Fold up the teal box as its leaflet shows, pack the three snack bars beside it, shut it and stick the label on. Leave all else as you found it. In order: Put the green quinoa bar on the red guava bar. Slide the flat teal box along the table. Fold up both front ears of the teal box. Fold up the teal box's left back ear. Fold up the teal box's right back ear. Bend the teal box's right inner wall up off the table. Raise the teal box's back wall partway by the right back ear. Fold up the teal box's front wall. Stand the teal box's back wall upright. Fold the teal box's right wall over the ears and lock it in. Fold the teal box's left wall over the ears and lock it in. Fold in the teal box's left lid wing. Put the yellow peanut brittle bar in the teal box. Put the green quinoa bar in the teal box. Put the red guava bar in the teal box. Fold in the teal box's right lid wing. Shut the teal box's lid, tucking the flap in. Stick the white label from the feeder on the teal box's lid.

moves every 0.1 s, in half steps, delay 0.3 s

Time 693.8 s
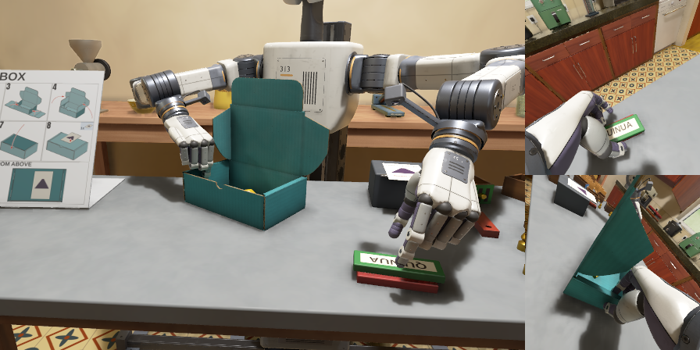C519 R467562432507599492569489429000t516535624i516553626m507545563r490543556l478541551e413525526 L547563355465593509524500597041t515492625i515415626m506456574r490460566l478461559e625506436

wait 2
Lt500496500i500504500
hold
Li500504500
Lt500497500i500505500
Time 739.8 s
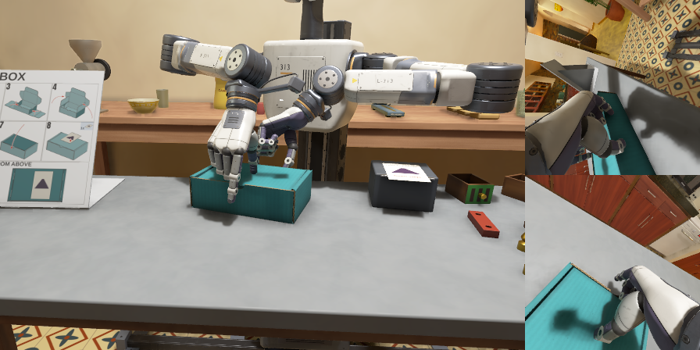C519 R491557410506598517467518407068t516491623i516606624m506544574r490540566l478539559e446499492 L505559440482587454593500464033t515487624i515420626m506457574r490460566l479461559e615513431

L511478503
R500510500
L500500497
L499500499
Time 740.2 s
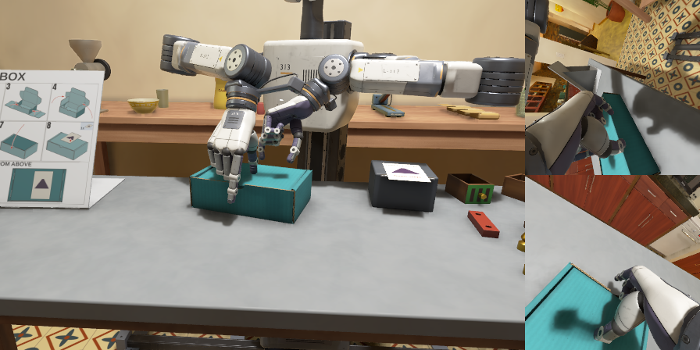C519 R491558410506598517467518407069t516491622i516606624m506544574r490540566l478539559e446499492 L509551442482587453593500464033t515487624i515420626m506457574r490460566l479461559e619509433

hold
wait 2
L499500499
L497500497
hold
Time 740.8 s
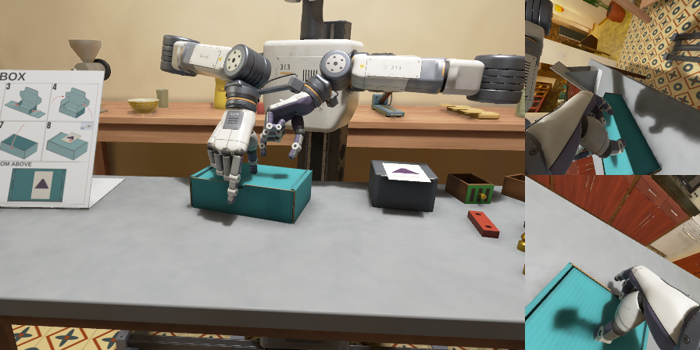C519 R491558410507598518467519407069t516491622i516606624m506544574r490540566l478539559e446499491 L509551442482587454593500464033t515487624i515420626m506457574r490460566l479461559e619509433

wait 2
Li500499500
Lt500505501i501494501m500500508
Lt500513501i504485501m499492528
Lt500521500i505480500m499465546
Lt500520498i506482498m500443541
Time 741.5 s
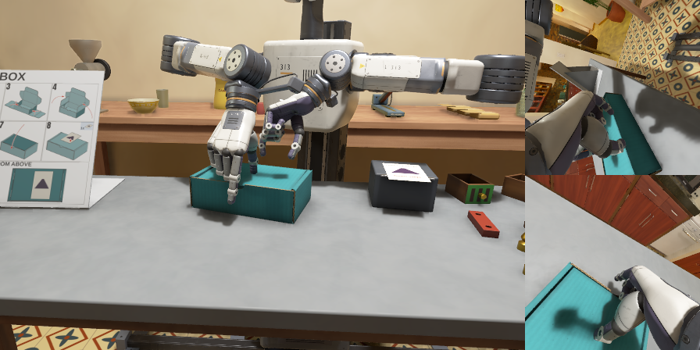C519 R491558410507598518467519407069t516491622i516606624m506544574r490540566l478539559e446499491 L509550442482587454593500464034t515487624i515419626m506457575r490460566l479461559e618509433

Li505489498m501452523
Lm502470504
Lm501486499
hold
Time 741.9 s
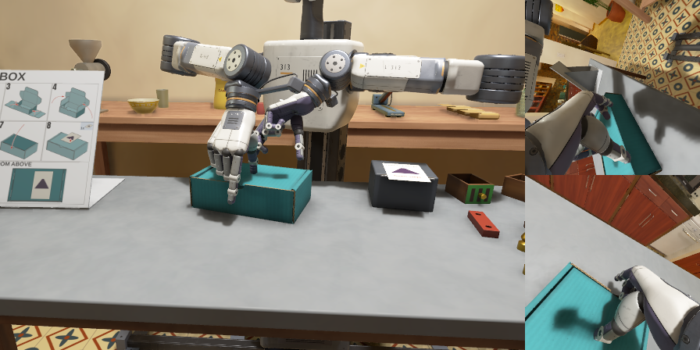C519 R491558410507598518467519407069t516491622i516606624m506544574r490540566l478539559e446499491 L509550442482587454593500464087t515509624i521397625m505415625r490460566l479461559e618509433

R499498501496498502500 L506494497t500488501i500508500m500510500
R494466503496494502500 L524472487501498499500t500484501i500512500
R490438507494488503500 L535454478506494497500t500486501i500512500m500512500
R482438516492476503500t499498501e465466528 L530460471508486494500t500489500i501511500m500512500
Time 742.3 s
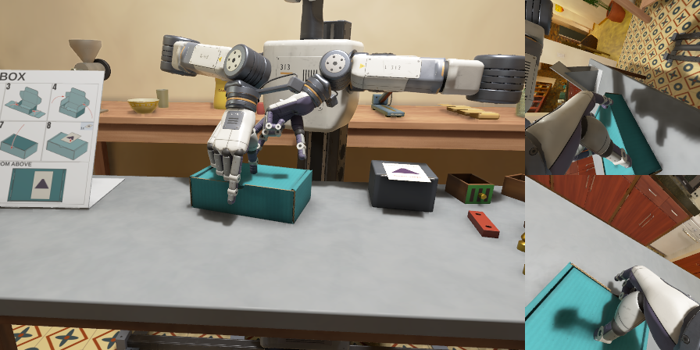C519 R491557410507598517468519407069t516491623i516606624m506544574r490540566l478539559e446499492 L509550442482587454593500464096t515509624i523397625m506397625r490460566l479461559e619509433

R474456525489466503500t499496500 L516476468513482493500t500488500i501513500m500512500
R465472528490462502500 L508488466514480491500t500488500i500512500m500512500e496482499
R465476525490462502500 L506490464514478491500t500489500i500512500m500512500
R467474526489462503500t500499500 L510490466513478493500t500490500i500512500m500512500
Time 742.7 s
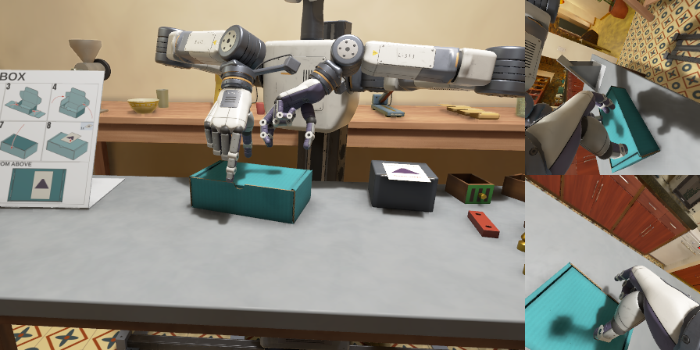C519 R488548412503599514479514403070t516490623i516606624m506544574r490540566l478539559e442494495 L515543437487589456595499470067t515494625i524412625m506412625r490460566l479461559e624506435

R468472528489462503500 L512490467513480493500t500491500i500505500m500505500
R468474528492462503500 L510488466513480493500t500497500i500505500m500505500
R468476528492460503500 L509490464514478491500t500497500
R468480528492462503500 L509490462515476490500t501496499i500504499m500504499r500500499
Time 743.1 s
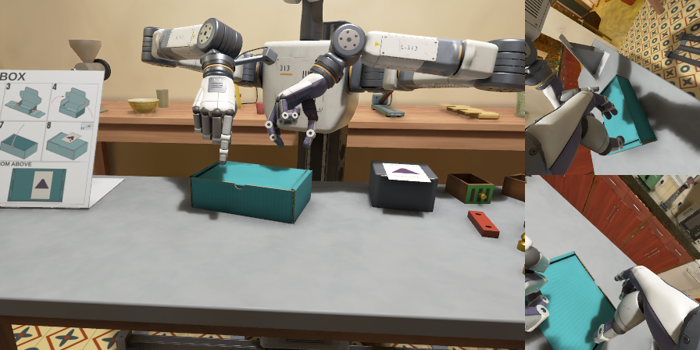C519 R481542417498600506505506400072t515487623i516606624m506544574r490540566l478539559e431494503 L517541431498593464599496484037t515480625i524428625m506427625r490460566l479461559e623503435

R468484528494464503500e467506538 L508490460514474488500t500499500i500501500m500501500r499500500
R471492528496466504500e471504536 L507490457514470486500
R472496526497468503500 L507490455514468483500t500501500
R474500528499470504500 L507490455514468483500
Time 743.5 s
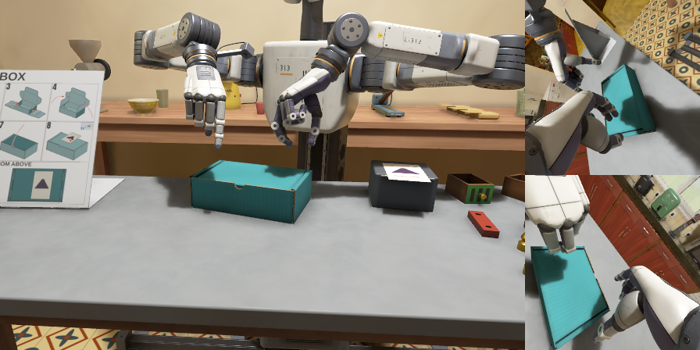C519 R475537423495600499532501405072t515488623i516606624m506544574r490540566l478539559e422495512 L519539424509596475600491499029t515475624i524431625m506431625r490460566l479461559e621502434

R472502526499470504500 L506490453514468483500r501500500
R474502528499470504500 L507492455514468483500
R474500528499470504500 L507492455515468481500
R474502528499470504500 L507492455514468483500
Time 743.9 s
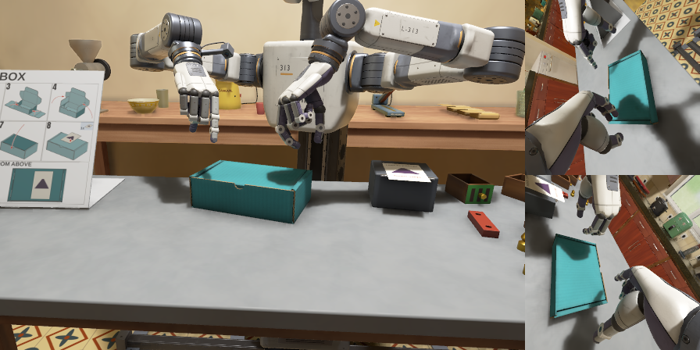C519 R469537428492600495553500415072t515488623i515606624m506544574r490540566l478539559e416497519 L522537415524596488596478520030t515476624i524431625m506431625r489460566l479461560e615499432

R474502525499472504500 L509492456515466484500
R479500519499478504500 L513494463515466487500
R486500514500486503500 L518498470517466491500e483488498
R493500507500492500500 L524502478518466495500
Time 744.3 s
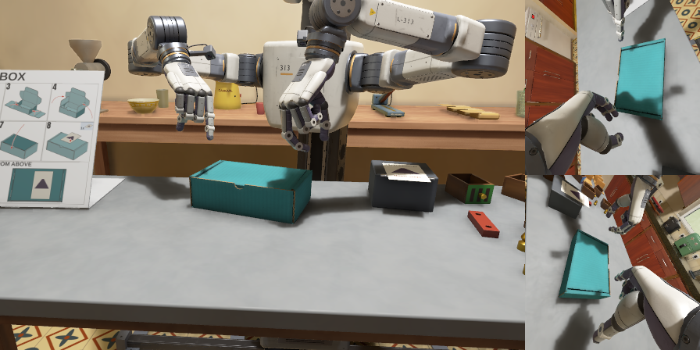C519 R463537434491599492569501428072t515488623i516606624m506544574r490540566l478539559e413501524 L524535406537593506585464538030t515476624i524431625m506431625r491460566l479461560e607496430

R499500501 L528504485518466498500
L531506488518466498500
L529506489520466500500
L528506488520466500500
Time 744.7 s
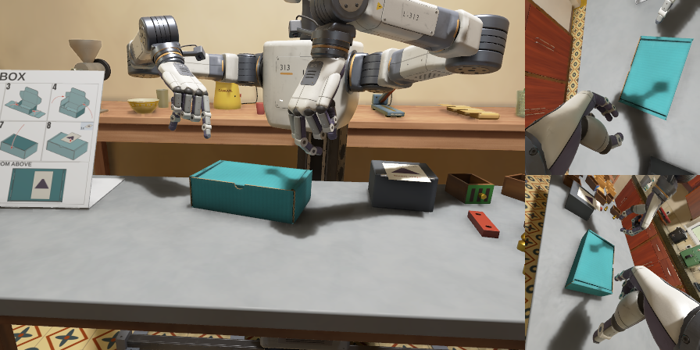C519 R461537436490599491576501435072t515488623i515606624m506544574r490540566l478539559e411502527 L527535402538589527572454552030t515476624i524431625m506431625r491460566l479461560e603494429

L528504488520466500500
L529504489520466500500
L531506491520466500500
L529506489520466500500
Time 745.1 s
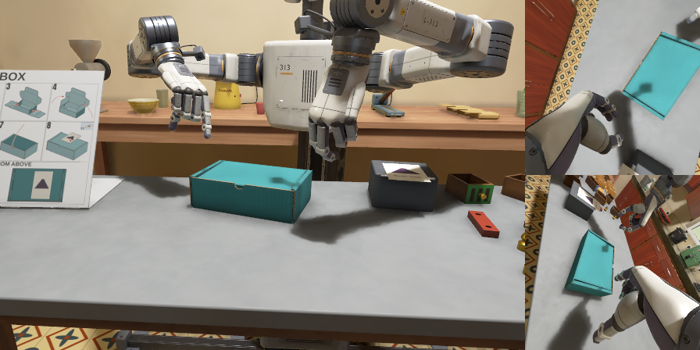C519 R461537436490599491576501435072t515488623i515606624m506544574r490540566l478539559e411502527 L533536400529583547558445561030t515476624i524431625m506431625r491460566l479461560e605496429

L529506489520466500500
L529506489520466500500
L531506491520464500500e521504507
L534506491520464500500e521502507
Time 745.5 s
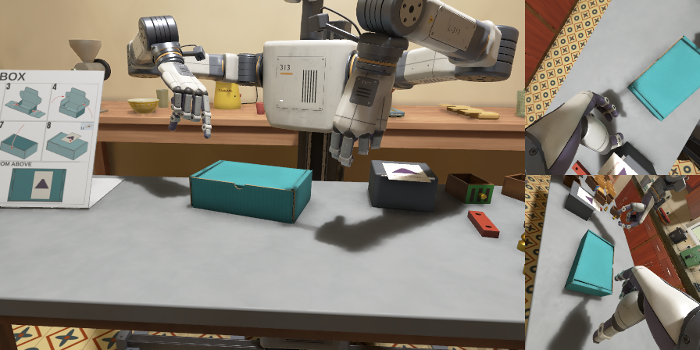C519 R461537436490599491576501435072t515488623i515606624m506544574r490540566l478539559e411502527 L539537398514574566540435565030t515476624i524431625m506431625r491460566l479461560e609498430

L534506491518466498500
L535510492518468498500
R500500500 L539516493517472500500
L556530496511480500500
